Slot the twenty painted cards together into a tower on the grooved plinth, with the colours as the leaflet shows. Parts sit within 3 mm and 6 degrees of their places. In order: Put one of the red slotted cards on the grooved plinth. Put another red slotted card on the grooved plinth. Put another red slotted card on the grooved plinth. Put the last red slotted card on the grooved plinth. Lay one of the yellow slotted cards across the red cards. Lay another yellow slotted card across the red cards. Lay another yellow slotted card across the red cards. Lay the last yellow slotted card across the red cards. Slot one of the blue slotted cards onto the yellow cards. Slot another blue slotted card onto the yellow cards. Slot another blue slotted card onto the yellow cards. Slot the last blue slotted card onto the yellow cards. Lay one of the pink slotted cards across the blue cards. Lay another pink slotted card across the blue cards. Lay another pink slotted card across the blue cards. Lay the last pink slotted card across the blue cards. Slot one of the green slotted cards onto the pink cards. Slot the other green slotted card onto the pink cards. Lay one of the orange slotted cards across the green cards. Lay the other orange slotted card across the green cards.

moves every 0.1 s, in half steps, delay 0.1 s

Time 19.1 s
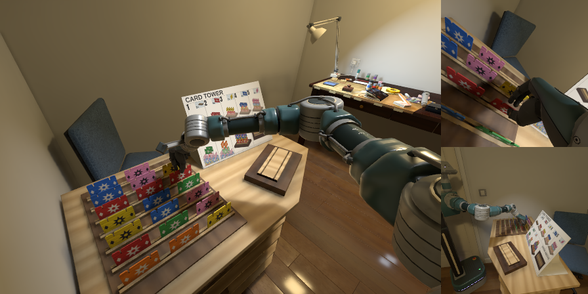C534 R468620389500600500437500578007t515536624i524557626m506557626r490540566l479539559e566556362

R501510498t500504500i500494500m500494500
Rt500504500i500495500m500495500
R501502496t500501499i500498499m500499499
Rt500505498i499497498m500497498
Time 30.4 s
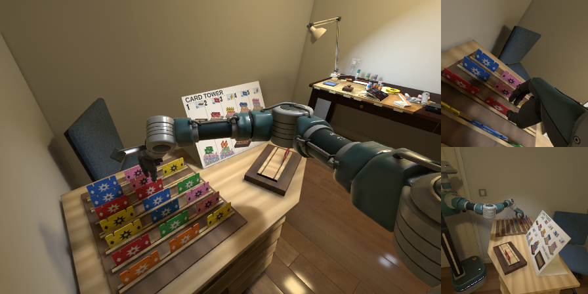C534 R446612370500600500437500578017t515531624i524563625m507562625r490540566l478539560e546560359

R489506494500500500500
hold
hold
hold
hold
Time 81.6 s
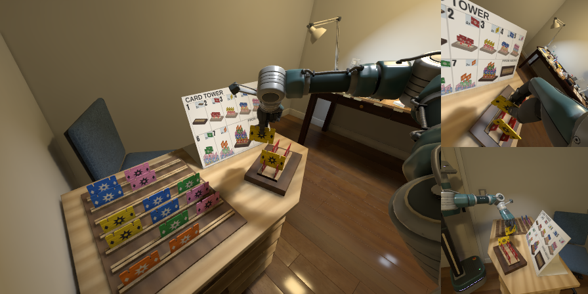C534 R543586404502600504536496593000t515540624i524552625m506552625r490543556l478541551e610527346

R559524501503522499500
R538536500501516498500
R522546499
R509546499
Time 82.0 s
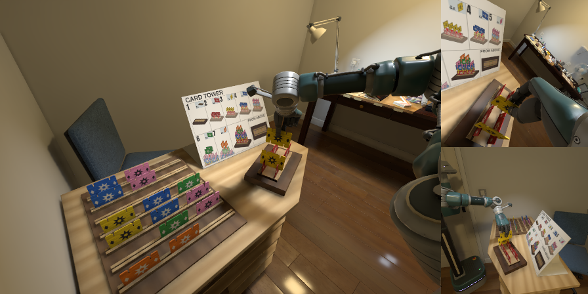C534 R558592405502600504552495585000t515540624i524552625m506552625r490543556l478541551e614523342

R501534496500502500500
R499518496
R499506497
hold
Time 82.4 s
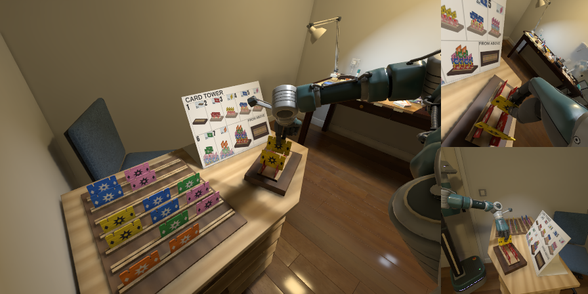C534 R558599405502600504553495584000t515540624i524552625m506552625r490543556l478541551e613524343

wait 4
R501500498500498500500
R500504500499498502500
R500506500499498504500
R499510497
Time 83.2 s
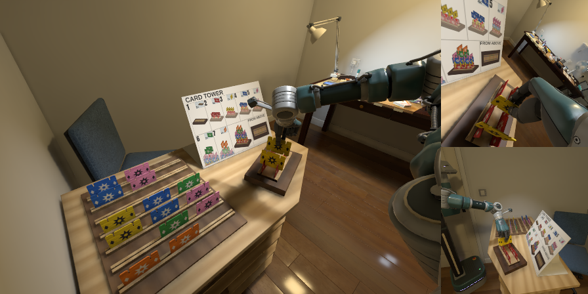C534 R558599405502600504552496585000t515540624i524552625m506552625r490543556l478541551e613524343

R499510497
R499510497i498493497
R501510498
R501510498
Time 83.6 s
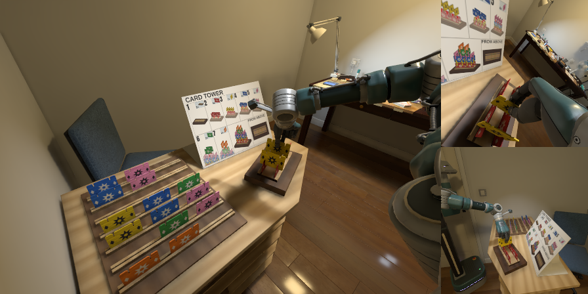C534 R558602405500600504552497585000t515540624i523552625m506552625r490543556l478541551e613524343

R501510498
R501510498
R501508498
R499508497
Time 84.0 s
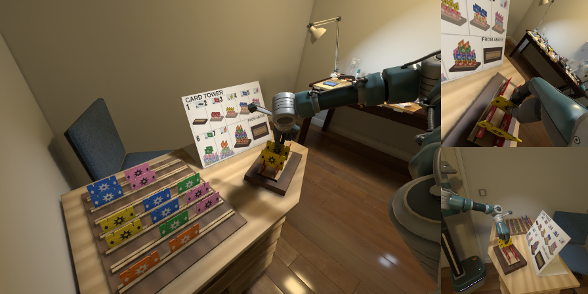C534 R558604405500600503552497585000t515540624i523552625m506552625r490543556l478541551e612525344

R499510497
R501510498
R501508498
R499506497
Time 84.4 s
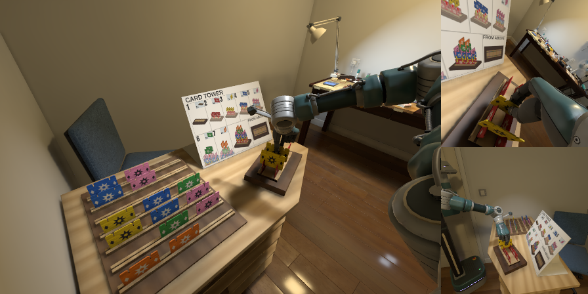C534 R558607405500600504552497585000t515540624i523552625m506552625r490543556l478541551e612525344

hold
hold
R501500498
hold
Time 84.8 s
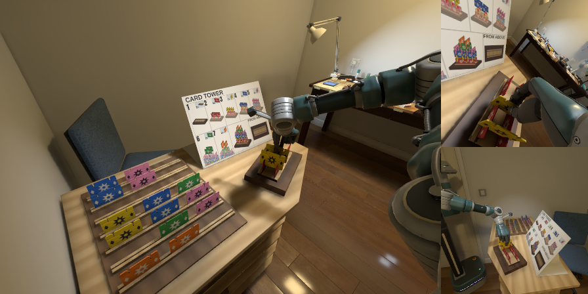C534 R558607405500600504552497585000t515540624i523552625m506552625r490543556l478541551e612525345

hold
hold
Rt501506498i500497499m500497499
R499498497t501500500i500499500m500499500
Rt500499500i500501500m500501500
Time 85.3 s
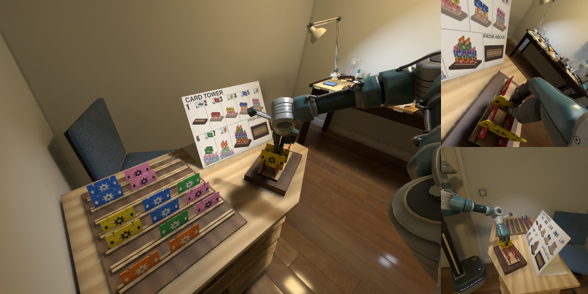C534 R558607405500600504552497585000t515539624i523552625m506552625r490543556l478541551e612525345

R499496497t500499500i499502500m500502500
Rt500498500i500503500m500503500
R501494498t500498500i500503500m500503500
R501486498t500493500i500508500m500508500r500500503l500500502
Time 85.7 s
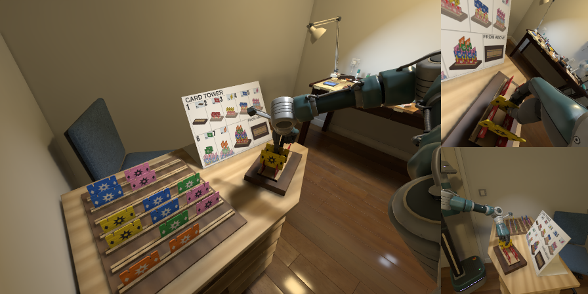C534 R558607405500600503552497585003t515537624i523555625m506555625r490543556l478541551e612525344

R501476498t500494500i500507500r500499503l500499503
R497466495r500498507l501498506
R494458494500498500500r500499504l501499503
R483462488498494499500r500500504
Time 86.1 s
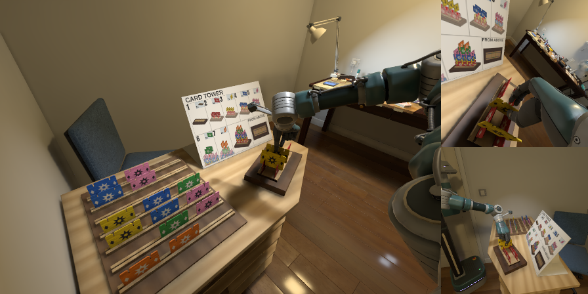C534 R558601405500600504552497585016t515531624i523562625m506562625r490541561l478540555e613524343

R468474477498490499500r500500502l500500502
R450486467500486500500
R434494457500480500500r500500502
R422502449500478500500l500500502
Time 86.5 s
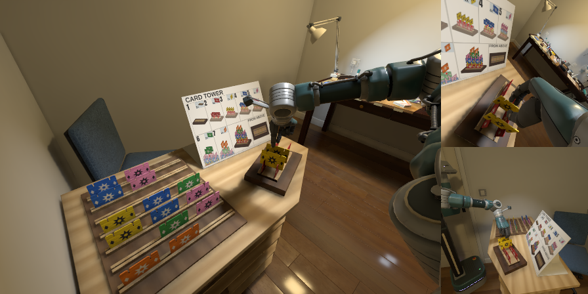C534 R551596401500600503546497589017t515531624i523562625m506562625r490541564l478540557e612524343

R415508445500476500500r500500502
R414510442498474499500r500499501
R412512441498472499500r500499501
R413512439500474500500
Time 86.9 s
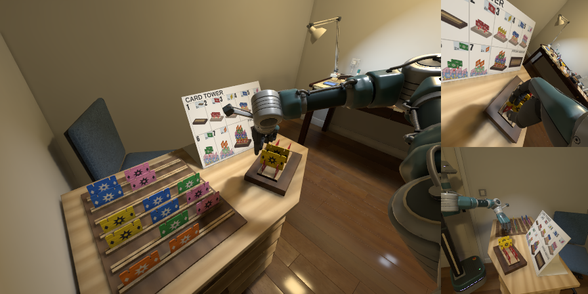C534 R533598389500600503529497596017t515531624i523562625m506562625r490541566l478540559e606531350

R414512442500474500500
R414512442500474500500
R414512442497474501500
R413512439497474501500
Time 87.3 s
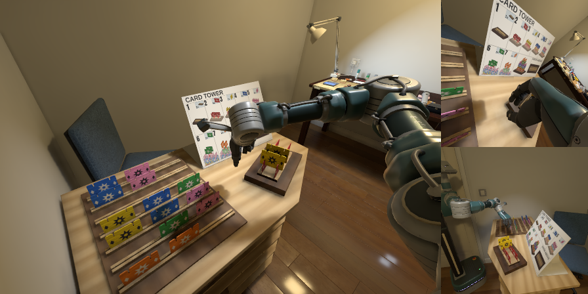C534 R514601377501600502509497600017t515531624i523562625m506562625r490540566l478540559e594543357

R414510440500474500500
R414510442500474500500
R414510442499474502500
R414512442499474502500
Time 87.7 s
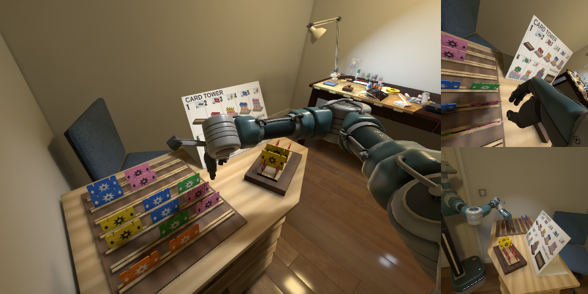C534 R495603364500600501490499599017t515531624i523562625m506562625r490540566l478540559e578559360

R414512442500474500500
R414512440500474500500
R414512440500474500500
R414510442499474502500
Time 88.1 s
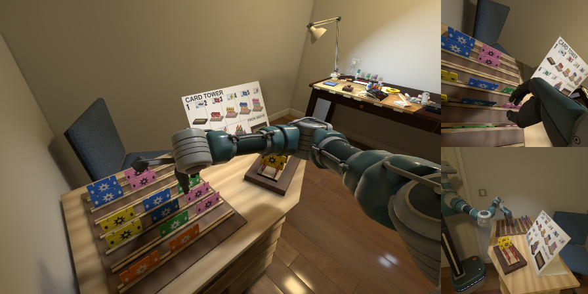C534 R473607350501600501468500595017t515531624i523562625m506562625r490540566l478540559e555573358

R414510442499474502500
R416512441499474502500
R418512443499474502500
R427512448500476500500
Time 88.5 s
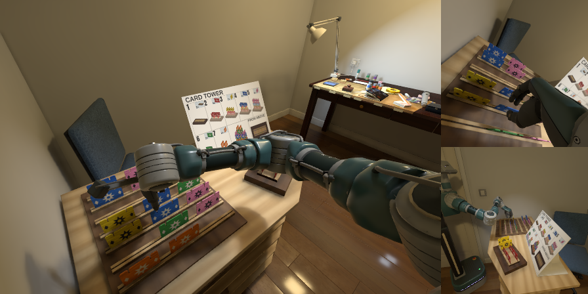C534 R457609340500600500452500588017t515531624i523562625m506562625r490540566l478540559e542577354

R439510456500480500500
R454510466499486502500
R468510477499490502500
R482508485
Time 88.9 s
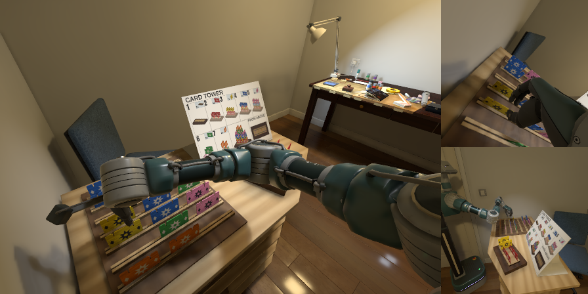C534 R442612330501600500439501579017t515531624i523562625m506562625r490540566l478540559e530580348

R494504494
R501502498
hold
hold
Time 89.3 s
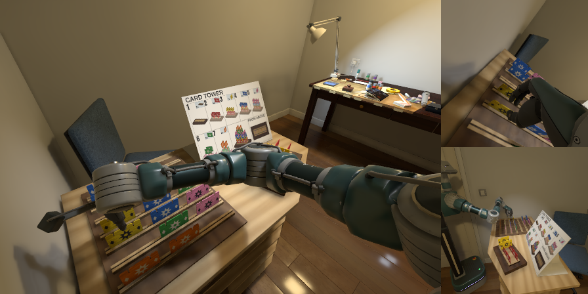C534 R440613329500600500438501578017t515531624i523562625m506562625r490540566l478540559e529581347

hold
R501506496
R503518497502498501500
R503528497t500506500i501495500m500495500
R503532499
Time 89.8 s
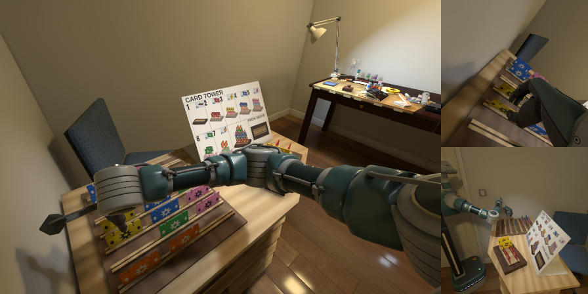C534 R440615329500600500437500578017t515531624i523562625m506562625r490540566l478540559e529582347

R503528499i500495500m500494500
R501520496t500505500i500494500m500494500
R501512496t500505500i500495500m500494500
R501506498t500505500i500494500m500494500
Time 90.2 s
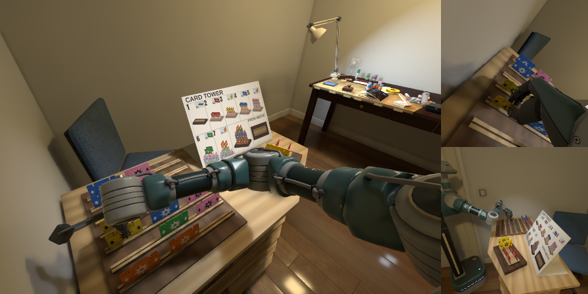C534 R440622329500600500437500578002t515538625i524555626m506555626r490540566l478540559e531585346

R501502498t500501499i499498499m500499499
Rt501506498i499497499m500497498r500500499
Rt501511496i498496498m499496497r500500497l501500498
Rt502513495i499494497m499494497
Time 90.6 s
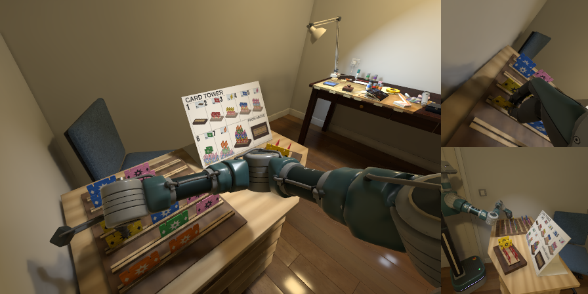C534 R440622329500600500437500578000t515539624i524553626m506553625r490540566l478540559e531585346

Rr500500497l501501497
Rt501513495i499493497r500500497
Ri498494498m500494497l500500498
R501492498r500500497l500500498
R501476498
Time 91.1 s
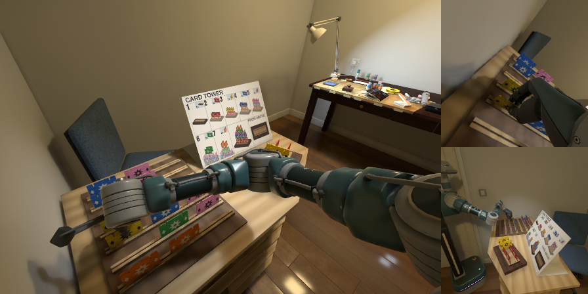C534 R440622329500600500437500578000t515540624i524553625m506553625r490540561l479540556e531585346

R503456499r500500497l500501498
R503438499
R506428502500502500500r500501498l500501498
R516428509500506500500
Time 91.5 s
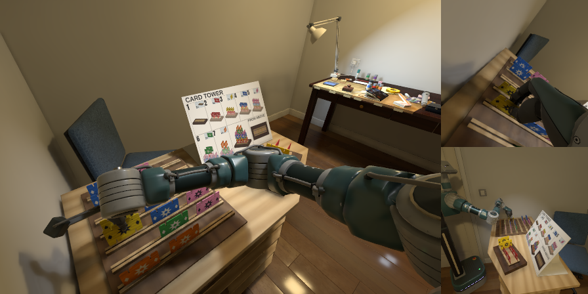C534 R440614329500600500437500578000t515540624i523553625m506553625r491540558l479541553e529582347

R532436519500510500500
R547448530502512501500t502512496r499501499l500500499
R562458542502516501500
R578470551500522500500
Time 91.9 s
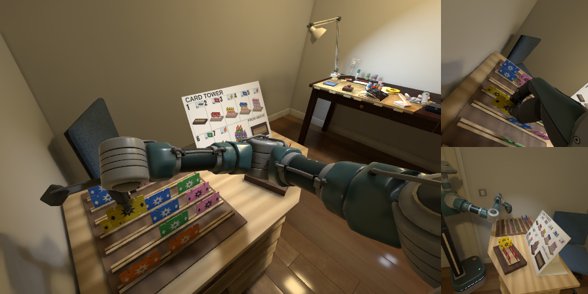C534 R447600334499600501442499582000t515540624i523553625m506553625r490541557l478542552e532577350

R587480556501526498500r500501499
R590488559501526498500
R590490559501524498500
R590490559503526499500
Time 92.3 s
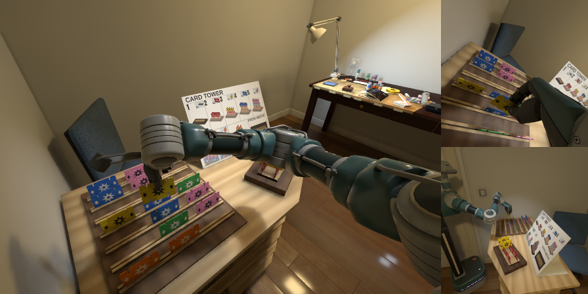C534 R465596346499600501458499591000t515540624i523553625m506553625r490542556l478541551e547574356

R590490559503526499500
R590492559500526500500
R590490559500526500500
R590490559501526498500
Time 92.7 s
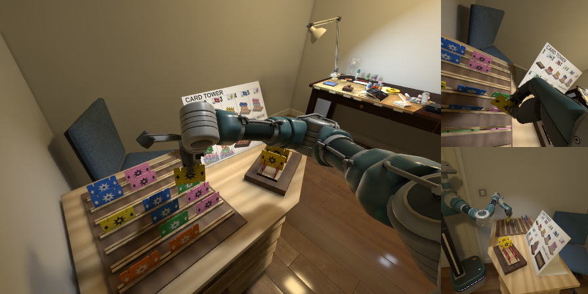C534 R487594362500600502479498598000t515540624i523553625m506553625r490542556l478541551e573563360

R590490559501526498500
R590490559503526499500
R590490559503526499500
R590488559500524500500
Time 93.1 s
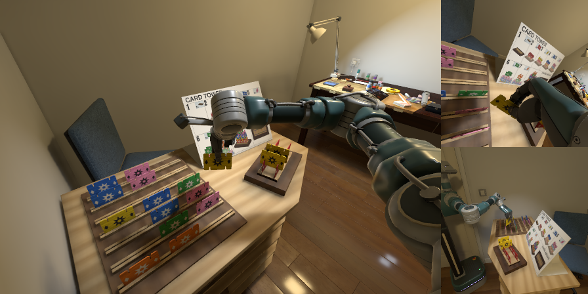C534 R507592375501600503498497600000t515540624i523553625m506553625r490542556l478541551e592545358

R590488559500524500500
R590488559502526501500
R590490559503526499500
R590490559501526498500
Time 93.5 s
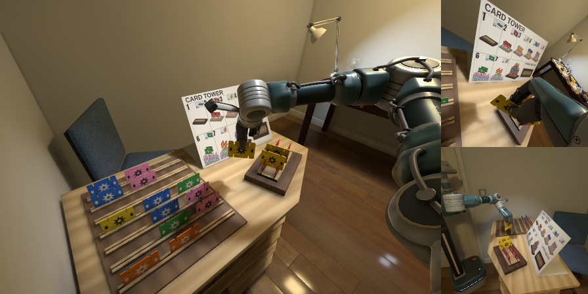C534 R524590387501600503515497599000t515540624i523553625m506553625r490542556l478541551e602529352

R589490561500526500500
R589490561502526501500
R590492559503526499500
R589496557503526499500
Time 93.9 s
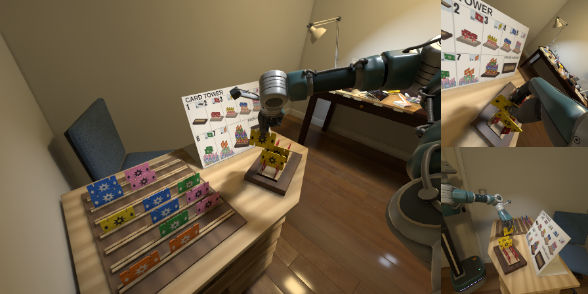C534 R543588401501600503534497594000t515540624i523553625m506553625r490542556l478541551e609519344

R580506552503522499500
R566518543501518498500
R547530530500514500500
R528540518502510501500
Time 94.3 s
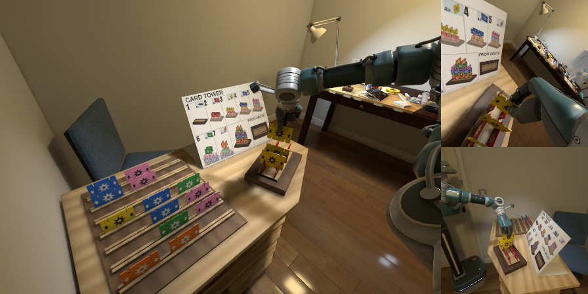C534 R561590413502600503549496587000t515540624i523553625m506553625r490542556l478541551e612516341

R515538507
R504530499
R499518497
R499508497
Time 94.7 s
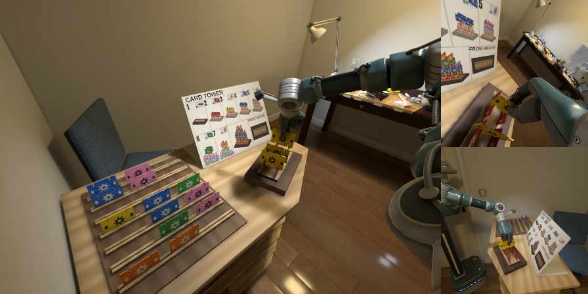C534 R565598416502600504553496585000t515540624i523553625m506553625r490542556l478541551e611518342

hold
hold
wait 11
R499502496501498498500
R499506496
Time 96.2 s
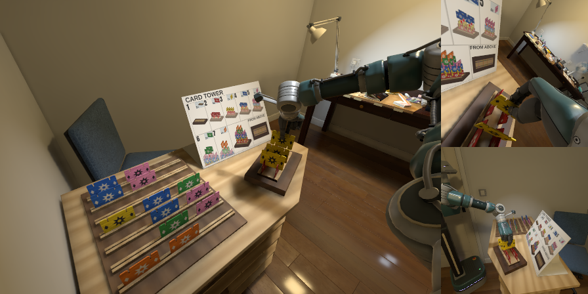C534 R565599416502600504553495585000t515540624i523553625m506553625r490542556l478541551e610519343

R499510496
R499510497
R501510498
R501510498
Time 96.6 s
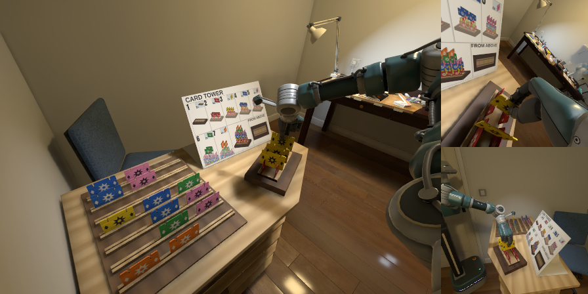C534 R565601415503600504552495585000t515540624i523553625m506553625r490542556l478541551e610519344

R501508498
R499508497
R499510496
R499510496
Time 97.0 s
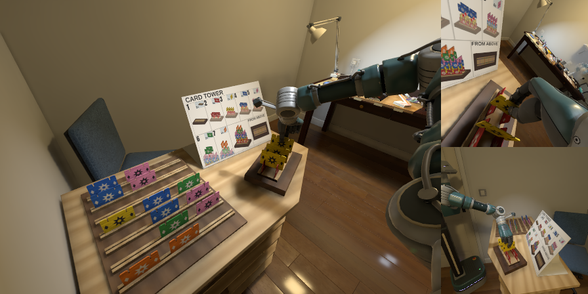C534 R565603415503600504552495585000t515540624i523553625m506553625r490542556l478541551e609520344

R501510498
R501510498
R499510497
R499508497
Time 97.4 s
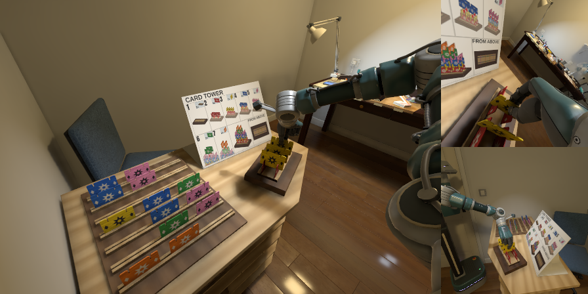C534 R565606415503600504552495585000t515540624i523553625m506553625r490542556l478541551e609521345

R501504498
R501502498
hold
hold
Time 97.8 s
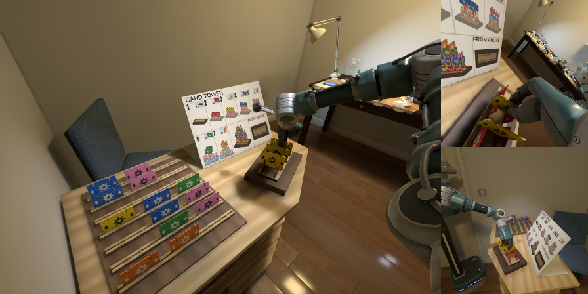C534 R565607415503600504552495585000t515540624i523553625m506553625r490542556l478541551e609521345

hold
Rt501506498i500497499m500497499
R501498498t500499500i500499500m500499500
R501496498i500501500m500501500
R499494497t500499500i499502500m500502500
R499494497t500499500i500503500m500503500
